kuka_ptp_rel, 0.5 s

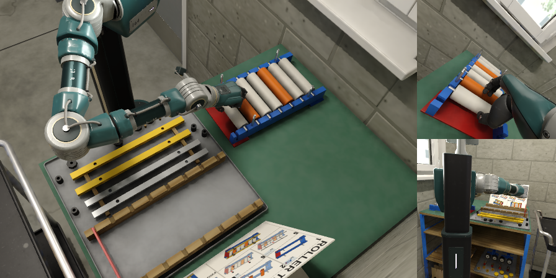R joints 72 56 -84 122 78 -35 -1, 459 -12 76, 10 25 -96, 40 87 27, 44, tips 14 17 124, 23 75 126, 5 77 125, -10 43 56, -22 42 51. Torso joints 638. Base. Camera 746 -657 1013, -25 45 -86, 83 55 5

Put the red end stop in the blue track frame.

PTP_REL {A1 3.95, A2 10.70, A3 6.79, A4 -0.12, A5 21.07, A6 -8.96, A7 -16.26}
GRIP(26.9)
SET_thumb({thumb_x 0.5, thumb_y 7.0, thumb_z 0.0})
SET_index({index_x 0.0, index_y -6.2, index_z -1.0})
SET_middle({middle_x 1.1, middle_y -9.4, middle_z 0.1})
SET_ring({ring_x 0.2, ring_y -3.3, ring_z 10.2})
SET_little({little_x 0.4, little_y -2.2, little_z 7.8})
